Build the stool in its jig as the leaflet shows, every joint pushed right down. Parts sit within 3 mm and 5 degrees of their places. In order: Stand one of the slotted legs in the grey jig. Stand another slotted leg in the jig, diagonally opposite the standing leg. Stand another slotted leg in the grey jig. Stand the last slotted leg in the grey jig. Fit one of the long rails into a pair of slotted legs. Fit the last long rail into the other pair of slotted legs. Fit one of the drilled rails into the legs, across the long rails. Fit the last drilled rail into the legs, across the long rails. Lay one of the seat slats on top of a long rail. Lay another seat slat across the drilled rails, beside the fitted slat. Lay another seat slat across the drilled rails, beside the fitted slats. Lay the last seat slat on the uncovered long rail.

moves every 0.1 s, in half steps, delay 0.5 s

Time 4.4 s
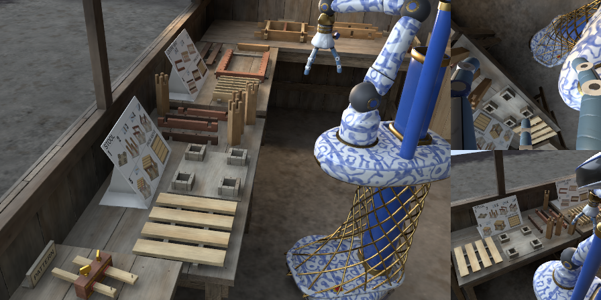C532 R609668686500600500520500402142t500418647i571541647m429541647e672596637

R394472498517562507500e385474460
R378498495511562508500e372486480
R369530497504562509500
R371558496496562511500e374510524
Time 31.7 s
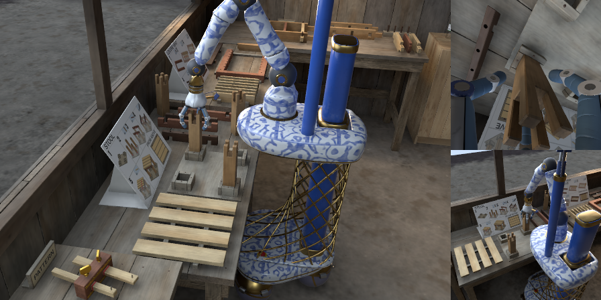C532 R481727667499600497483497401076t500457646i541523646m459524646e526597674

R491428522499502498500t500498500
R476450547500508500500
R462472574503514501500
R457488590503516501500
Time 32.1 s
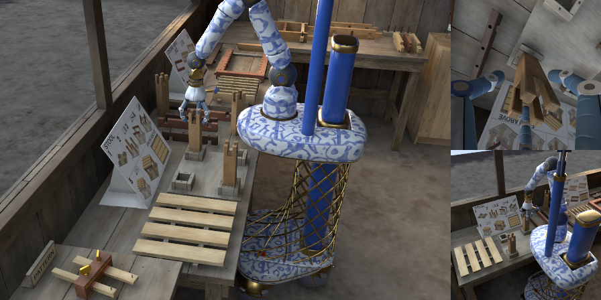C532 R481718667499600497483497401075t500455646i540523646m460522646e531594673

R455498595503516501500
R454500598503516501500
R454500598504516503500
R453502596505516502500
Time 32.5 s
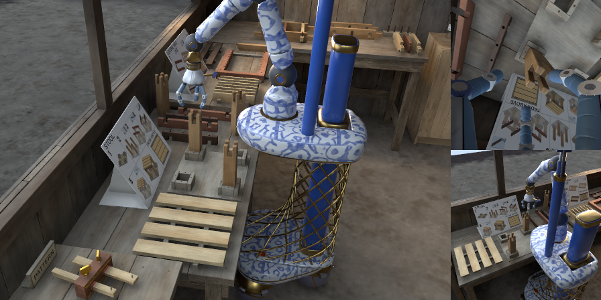C532 R478704675499600497479497402077t500453646i540523646m460523646e541590673

R455502595505516502500
R453502596504518505500
R453500596504518505500
R453500596504516505500e460538533
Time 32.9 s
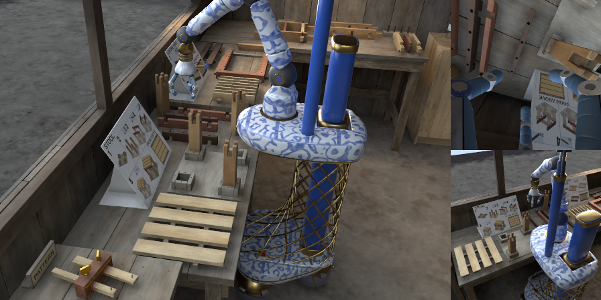C532 R468703696498600499467498406077t500453646i540523646m460523646e534594680

R455502595504516503500e458542534
R454502593504516503500
R452502594503516505500
R453500596503516505500
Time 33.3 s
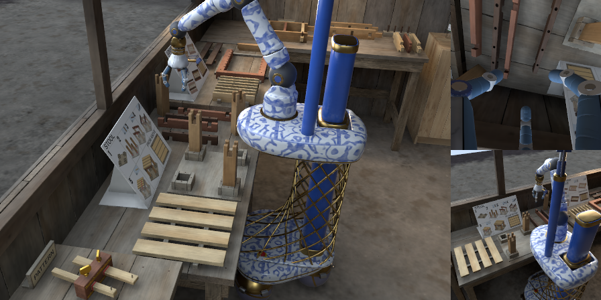C532 R458703718497600501455500411078t500453646i540523646m460523646e526600688

R452500594504516505500
R453504592504516505500
R452508590504516505500
R462514574502512504500
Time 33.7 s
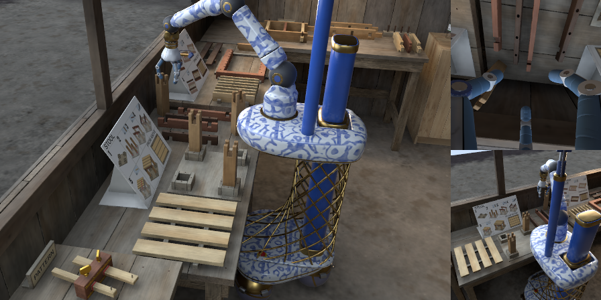C532 R448703739496600503444501417078t500453646i541523646m460523646e516610697

R475522545502508504500
R486518522
R493508508
hold
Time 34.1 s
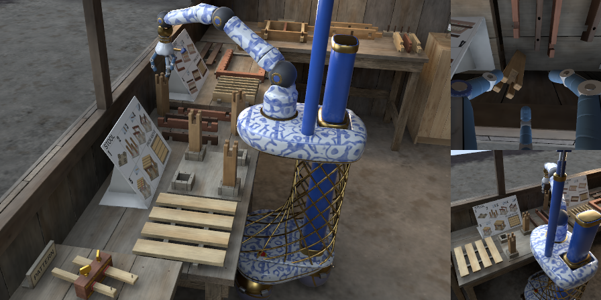C532 R438704760494600506434501425078t500453646i541524646m460523646e508627708

hold
hold
hold
R503514501500502500500t500503500i498498500m502499500
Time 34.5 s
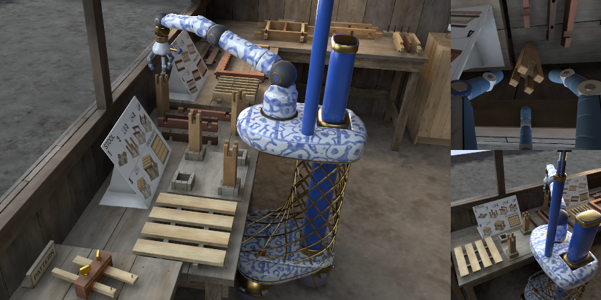C532 R434707770493600507431500428078t500453646i541524646m460523646e502647715

R504530503t500505500i494496500m506497500
R503548505t500502500i498499500m502499500
R503562505t500505499i493497499m507496499
R503566501500502500500t500499500i501501500m499500500
R502562499t500502500i499499500m501499500
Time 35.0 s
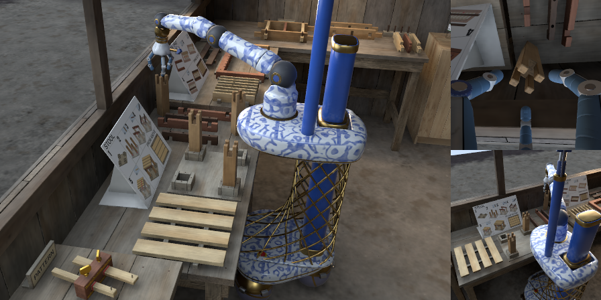C532 R433708770493599507430500428077t500453646i540523646m460523646e502648716

R500548500t500502500i498498500m503498500
R500532500t500507499i491495499m509495499
R500514500t500502500i498499500m502499500
Rt500499501i502501501m498502501
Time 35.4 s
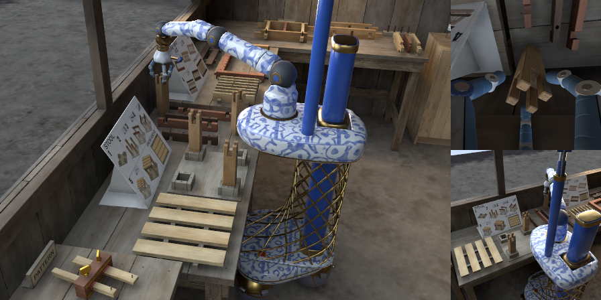C532 R434720771493599507430500429066t500458646i535521646m465520646e502650716

Rt500497501i504503501m496503501
Rt500502500i498499500m502499500
Rt500509500i492495500m508495500
R500500500t500512500i490494500m511494500
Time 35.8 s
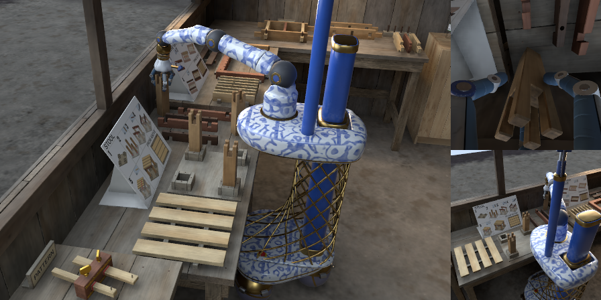C532 R434729771493599507429500429058t500462646i532518646m469518646e501653717

Rt500512500i490494500m507496500
Rt500501499i495498498m505498498
Rt500503497i488495495m513494494
Rt500509495i480490491m522489490
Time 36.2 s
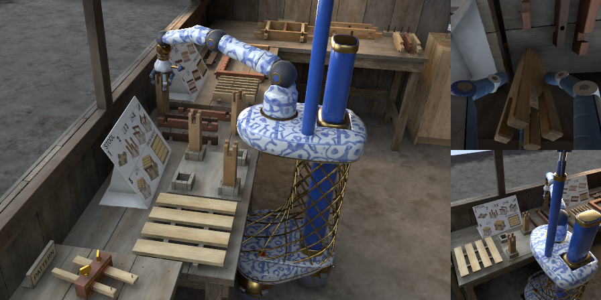C532 R434729771493599507429500429061t500461647i533519646m467519647e501653717

Rt500512495i478490491m523489490
Rm522491491
hold
hold
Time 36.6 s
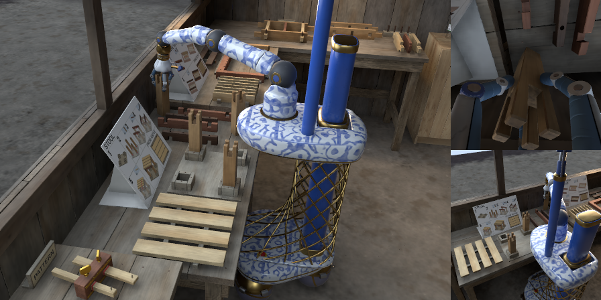C532 R434729771493599507429500429049t500471646i530515647m469516647e501653717

hold
hold
R500496500
hold
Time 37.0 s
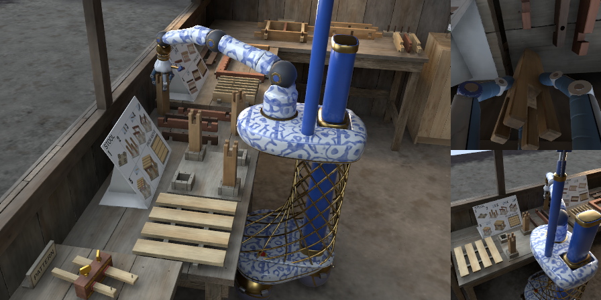C532 R434729771493599507429500429046t500472645i529514646m471514646e501653717

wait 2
R499478498
R502456495
R505436482500502500500
R510424466500506500500i478493491
R515428444500510500500
R521442423497514499500
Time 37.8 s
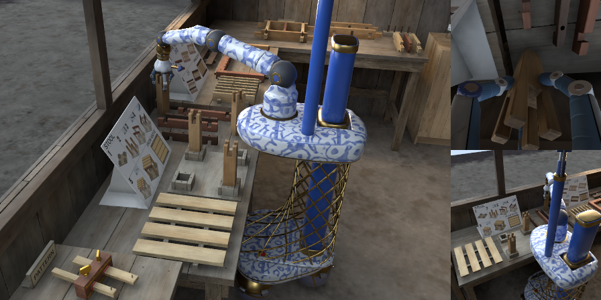C532 R434729771493599507429500429046t500472645i529514646m471514646e501653717

R523458409497516499500
R526470403497516499500
R526480398497518499500
R525488397499518498500
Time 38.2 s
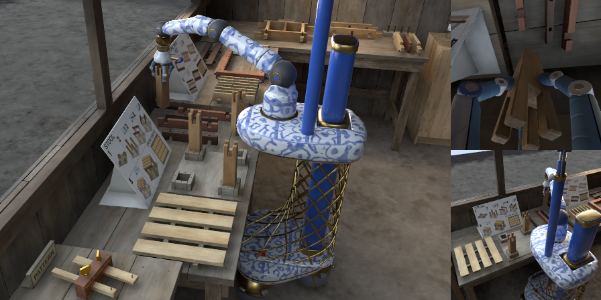C532 R435715765493599508427500432046t500472645i529514646m471514646e503641713

R526492394499518498500
R526494394497518499500
R527496396497518499500i478493491m523492491
R525498397497518499500
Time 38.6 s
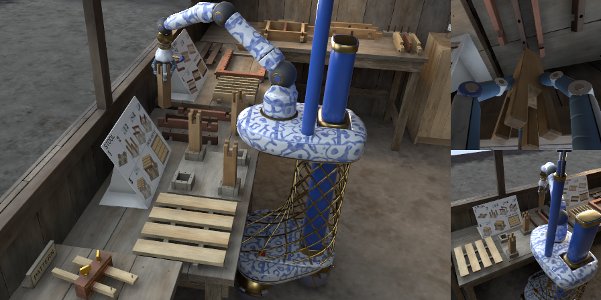C532 R440707745493599508419499441046t500472645i529514646m471514646e508620701

R524498395497518499500
R526498394499518498500
R527498396499518498500
R527498396497518499500
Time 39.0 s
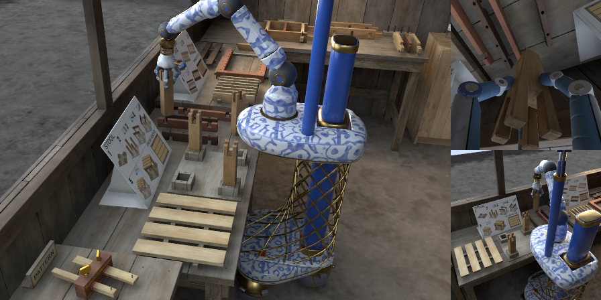C532 R446706721495600508412499453046t500472645i529514646m471514646e514608687

R524498395497518499500
R525498397497518499500
R527498396499518498500
R527496396499518498500
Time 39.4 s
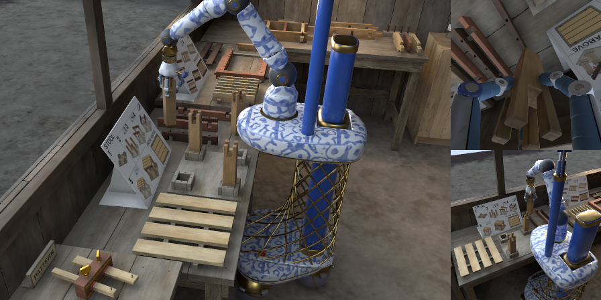C532 R451706698496600509406499466046t500472645i529514646m471514646e519601675

R524498395497518499500
R524498395497518499500t500510496i477494491
R527498396500518500500
R527498396500518500500
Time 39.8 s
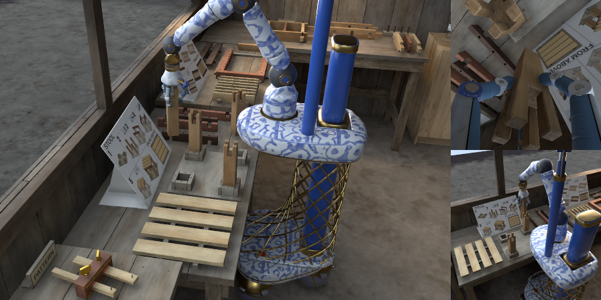C532 R457706674497600508402499479046t500472645i529514646m471514646e524598665

R527498396497518499500e509506455
R525498397497518499500
R526500394500518500500
R526508398500518500500
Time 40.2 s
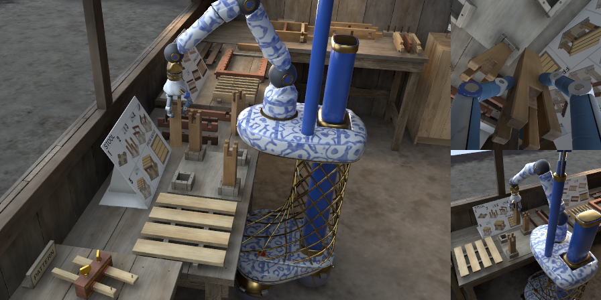C532 R462706651499600508400500493046t500473645i529514646m471514646e528596657

R522522416498514501500
R516534441498510501500
R508534470t500509497m524493491
R502530490
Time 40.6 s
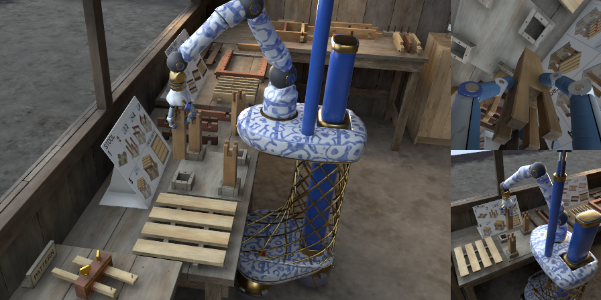C532 R468706627500600508400500507046t500473644i529514646m471514646e530597647

R502516499499500498500
hold
R501498502
hold
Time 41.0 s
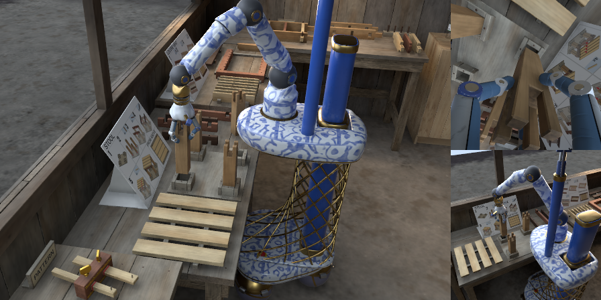C532 R472712611501600508401500517046t500473644i529514646m471514646e529601638

hold
hold
R498502501
R496508502i476494490
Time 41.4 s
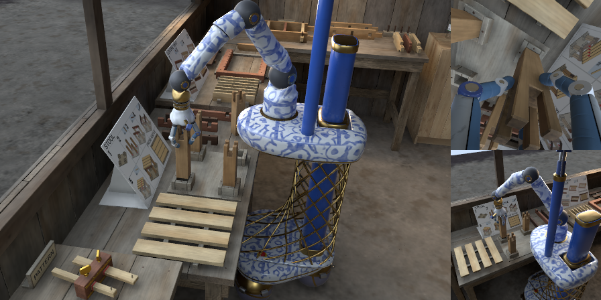C532 R472715610502600508402500517046t500473645i529514646m471515646e527603636

R497510504
R499510503
R500514500
R500520500
R500524500t500508497
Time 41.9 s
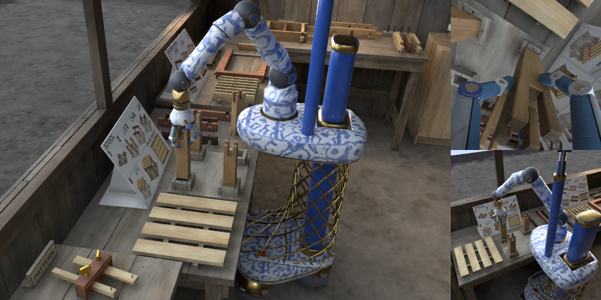C532 R472715610502600508401500517046t500473645i529514646m471515646e527603636

R500528500
R500526500
R503524501
R500520500
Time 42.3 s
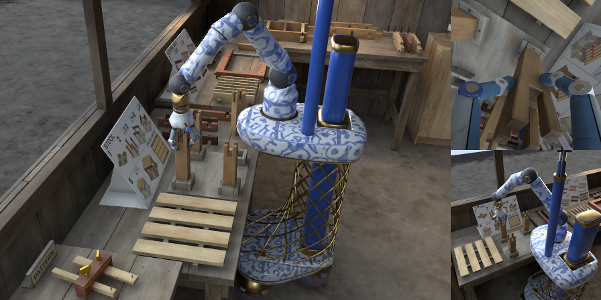C532 R472719611502600508402500517046t500473644i529515646m471515646e526605635

R500514500
R500506500i475494490
hold
hold
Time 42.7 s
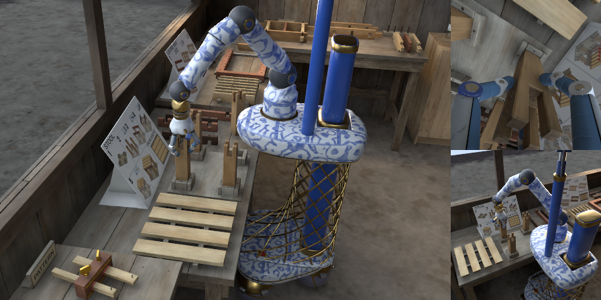C532 R472725611502600508402501517046t500473644i529515646m471515646e523607633

Rt500504499i487496497m513496497
Rt500499500i500499500m501500500
R500500500i501500500m499500500
Rt500498500i501501500m499501500
R501498502t500498500i501501500m499501500
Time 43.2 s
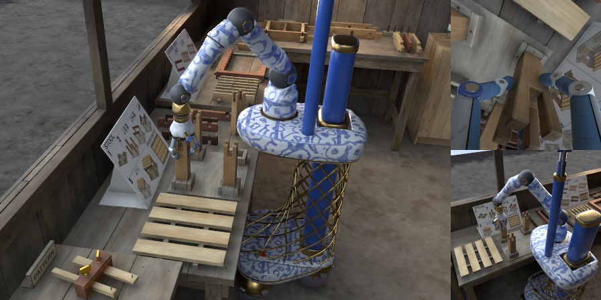C532 R472728611502600508402500517048t500472645i530515646m469515646e522609632

Rt500497500i502502500m499502500
R500498500t500490501i507506500m493505500
Rt500487501i510508500m493506500
Rt500489501i506506500
Rt500493501i502503500
R500496500
R500482500
R500464500
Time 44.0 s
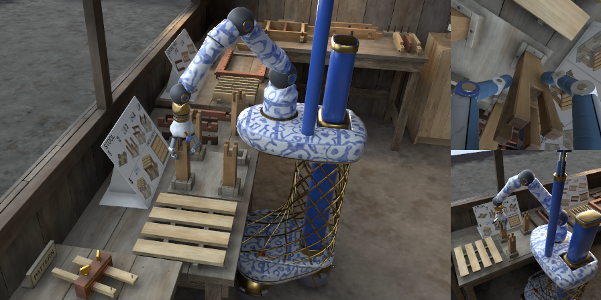C532 R472727611502600508402500517056t500467645i533517646m467517646e522608633

R501440502
R500422500t500498500i502501500m498502500
R500414500
R500416500502502499500t500498500
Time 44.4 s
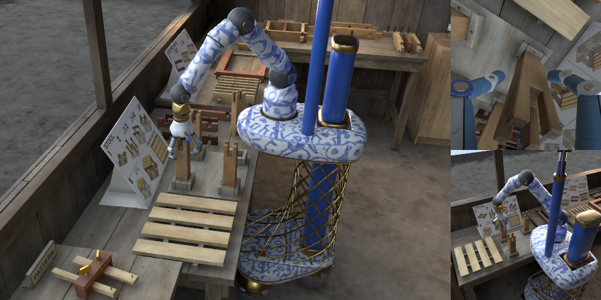C532 R472727611502600508402500517073t500456646i539523646m461522646e522608633

R500434500
R500456500
R500478500
hold
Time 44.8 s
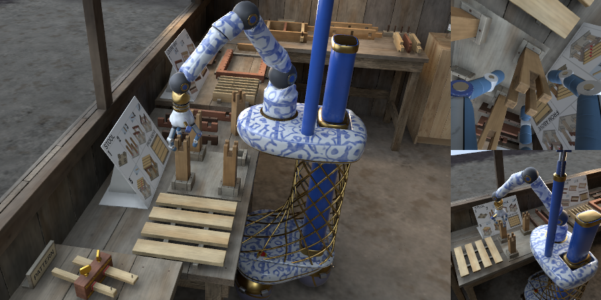C532 R472715611501600508401500517074t500455646i539523646m461522646e527603636

hold
hold
hold
hold
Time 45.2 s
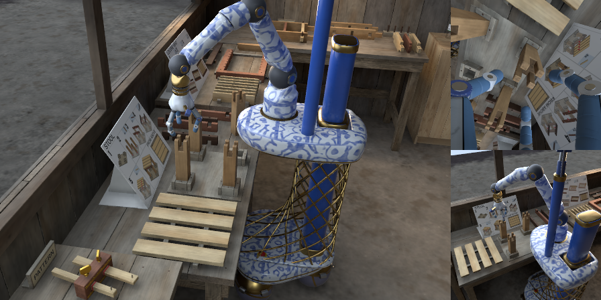C532 R472700611501600508402500518078t500453646i540524646m460524646e532598640

R500502500
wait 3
B497498500
B490493500
B480487500
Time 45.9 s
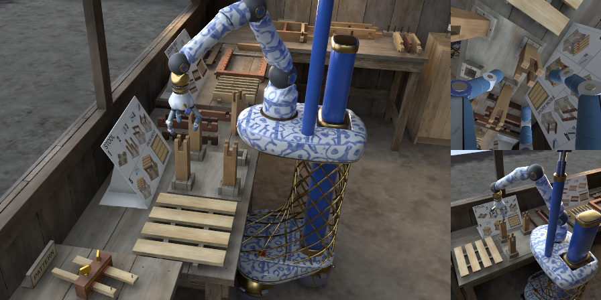C532 R472700611502600509402500518078t500453646i540524646m460524646e533598640

B470481500
B463476500
B459473499
B458472499
B460474500
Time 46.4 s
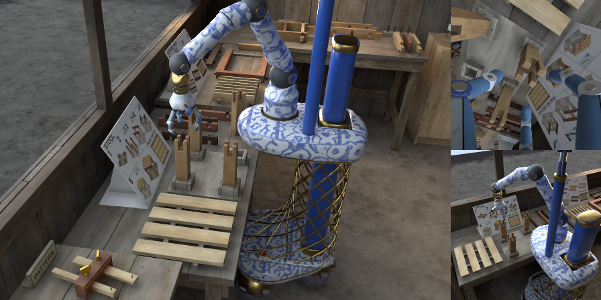C532 R473700611502600509402500518078t500453646i540524646m460524646e535598641

B466477500
B474483500
B484489500
B494496500
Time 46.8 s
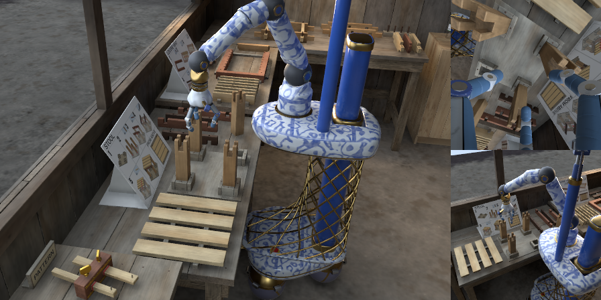C532 R491700619502600509402500518078t500453646i540524646m460524646e551598649

hold
hold
hold
R501498502
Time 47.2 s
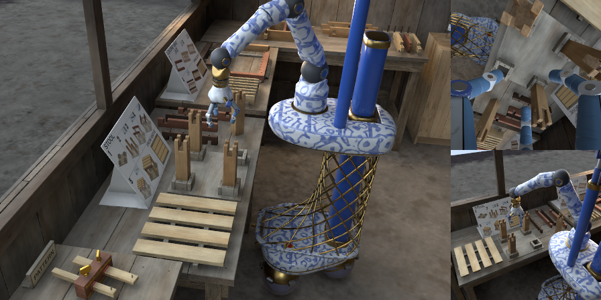C532 R508699627502600508402500518078t500453646i540524646m460524646e568598656

hold
hold
hold
R504500518500496500500
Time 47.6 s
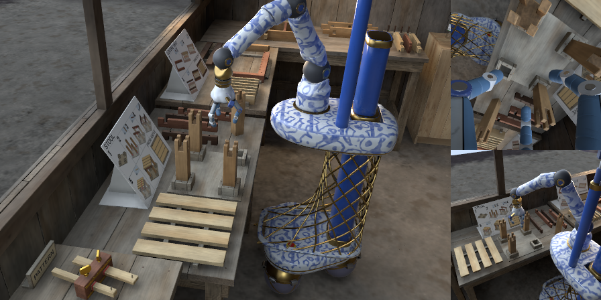C532 R509700627502600509402500518078t500453646i540524646m460524646e570598657

R508502540500492500500
R512500565497488499500
R516502583497482499500
R519504598497480499500
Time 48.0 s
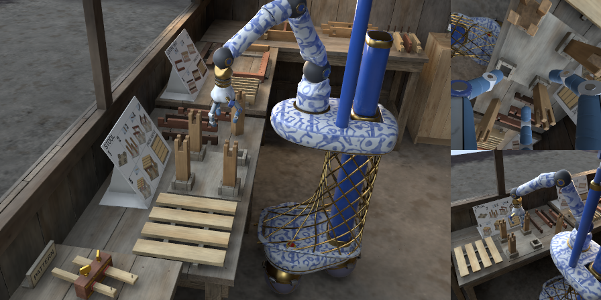C532 R509699628502600509402500518078t500453646i540524646m460524646e570598657

R520504601497480499500
R520502601499480498500
R520502601499480498500
R519504600499480498500
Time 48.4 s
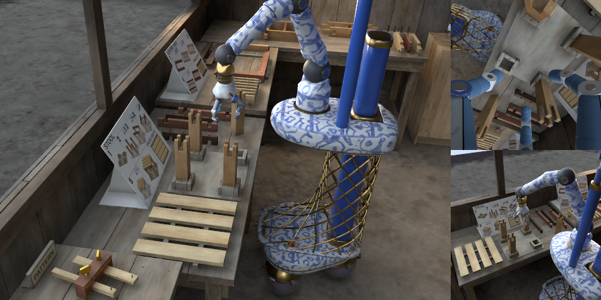C532 R511700638501600507401501511078t500453646i540524646m460524646e572596662

R519504600499480498500
R518504602499480498500
R518502602499480498500
R520504601498480501500
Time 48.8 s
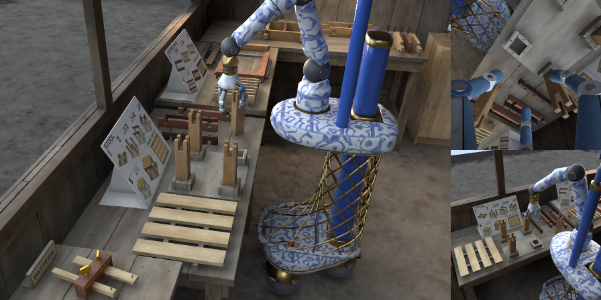C532 R516701661501600505400501495078t500453646i540524646m460524646e578591672

R520504601498480501500
R520504601500478500500
R519504600499478498500
R519508598499480498500
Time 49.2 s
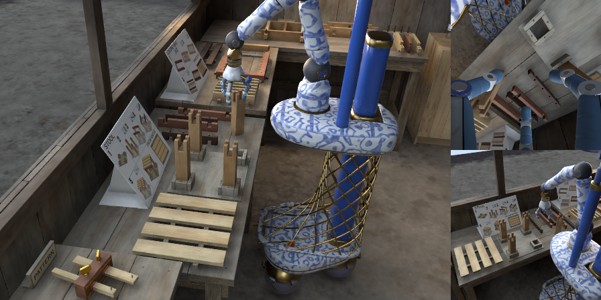C532 R521702683501600503402501479078t500453646i540524646m460524646e583589680

R517512590500482500500
R514518565500488500500
R508522539502492499500
R502514519
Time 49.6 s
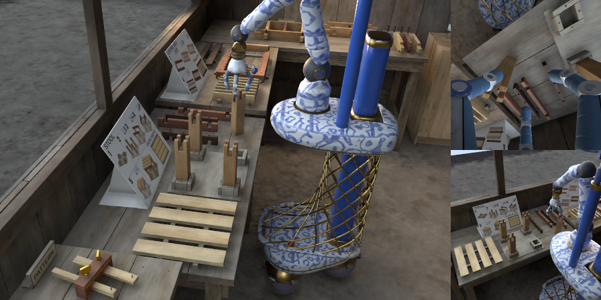C532 R525703705500600501407500463078t500453646i540524646m460524646e585588686

hold
hold
hold
hold
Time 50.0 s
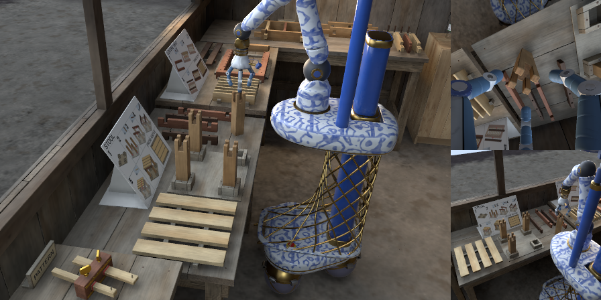C532 R529706722500600499412500453078t500453646i540524646m460524646e581589691

hold
R500514500t500505500i496497500m504497500
R500532500
R500550500t500505500m504497500
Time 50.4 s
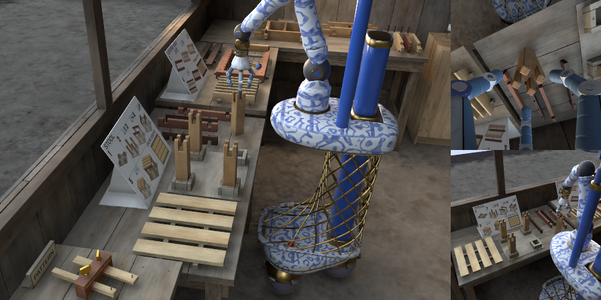C532 R529707723500600500412500452078t500453646i540524646m460524646e579590692

R502564499i497498500m503498500e452520506
R502568499t500508498i490494498m510494498
R500564500t500503500i496498500m503498500
R501548502t500503500i497498500m503498500
R500532500t500507499i492496498m508496498
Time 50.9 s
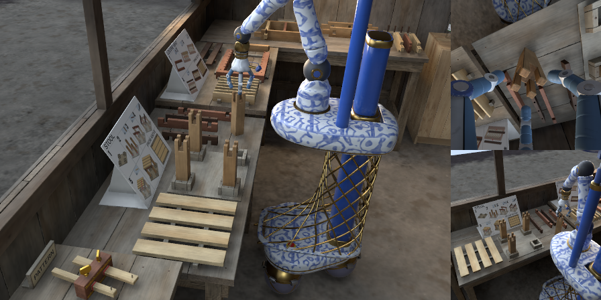C532 R529711723500600500412500452072t500457646i538522646m462522646e577591692

R502516499t500513497i485492496m515492496
Rt500498501i501501501m498502501
Ri503504502
R500500500t500498502i502503502m499504502
